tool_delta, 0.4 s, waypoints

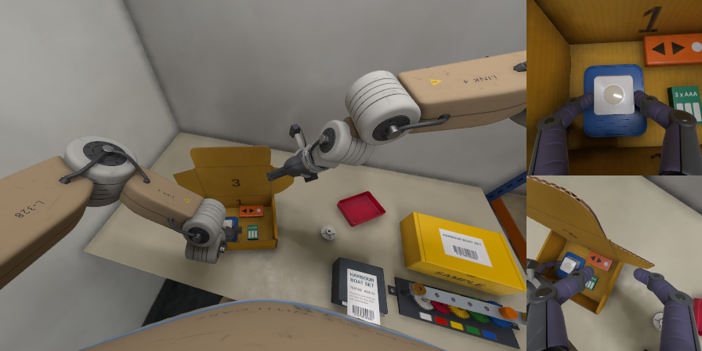R 54 418 331, -33 85 40, 89 15 43, 50, tips 0 -34 146, 0 33 146. L -132 633 268, -2 85 53, 100 0 3, 45, tips 0 30 146, 0 -31 146. Base. Head 0 52. Camera 660, 0 79 62, 100 0 0

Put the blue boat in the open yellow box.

R526516516509499492501t500500500i500501500 L503500496500500500510t500505500i500495500 B500500500
